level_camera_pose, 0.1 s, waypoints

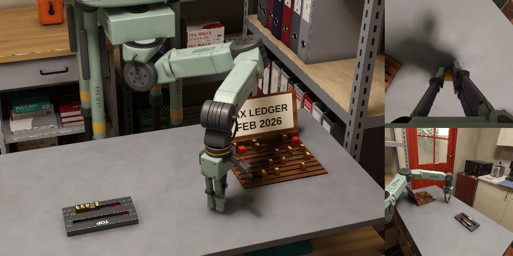R 69 970 1272, 3 100 -2, -57 0 -82, 16. Base. Camera 998, 0 51 86, 100 0 0
R517743568503600498443500418016 B500500500

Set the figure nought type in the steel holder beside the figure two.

R517742568509599494444500417012
